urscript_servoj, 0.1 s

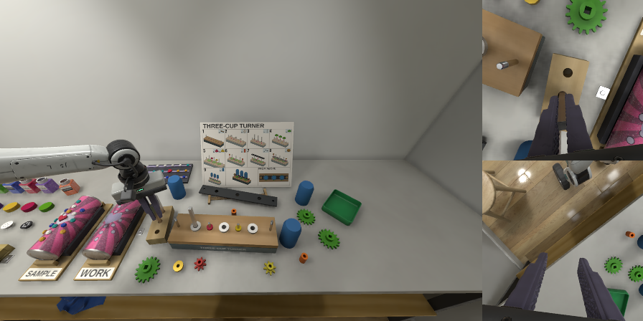R joints 138 84 -100 129 -61 115 -91, 267 -350 328, 0 0 -100, 61 79 0, 45. L joints 102 66 -119 105 -90 71 -104, 428 359 78, 0 0 -100, -61 79 0, 9. Torso joints 390. Base. Head 10 38. Camera 155 14 572, 78 13 -61, 17 -99 0
servoj([2.4159, 1.4693, -1.7516, 2.2535, -1.0567, 2.0122, -1.5893]) # right
rq_move(165) # right
servoj([1.7729, 1.1526, -2.0723, 1.8325, -1.5740, 1.2454, -1.8218]) # left
rq_move(237) # left
set_torso([0.390])
set_base([0.000, 0.000, 0.0000])
set_head([0.1667, 0.6618])

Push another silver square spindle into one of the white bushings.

servoj([2.4163, 1.4702, -1.7513, 2.2541, -1.0566, 2.0126, -1.5894]) # right
servoj([1.7878, 1.1589, -2.0634, 1.8396, -1.5656, 1.2666, -1.8231]) # left
rq_move(255) # left
set_base([0.000, 0.000, 0.0002])
set_head([0.1641, 0.6624])
